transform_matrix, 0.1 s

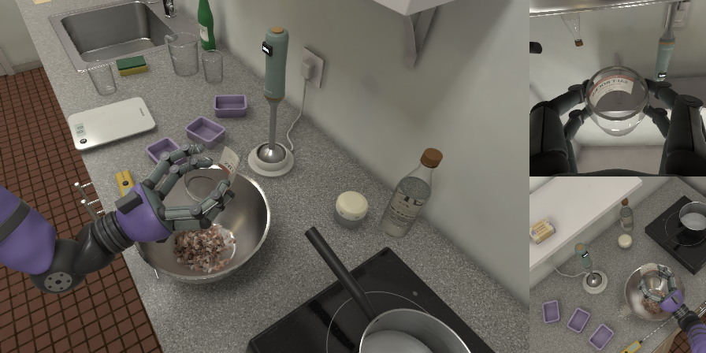R 449 435 1042, 84 49 24, -51 86 6, 58, tips 19 -37 146, 18 37 146, -18 40 146, -18 -40 146. Camera 518 82 1432, 3 67 -75, 100 -2 2
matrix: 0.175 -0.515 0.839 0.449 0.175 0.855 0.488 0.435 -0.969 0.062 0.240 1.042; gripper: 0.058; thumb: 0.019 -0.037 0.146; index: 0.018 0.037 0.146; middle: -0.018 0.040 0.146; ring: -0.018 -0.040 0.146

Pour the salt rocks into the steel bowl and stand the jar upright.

matrix: 0.154 -0.520 0.840 0.449 0.200 0.849 0.489 0.435 -0.968 0.092 0.235 1.044; gripper: 0.043; thumb: 0.019 -0.009 0.139; index: 0.018 -0.004 0.132; middle: -0.018 -0.002 0.132; ring: -0.018 0.001 0.133
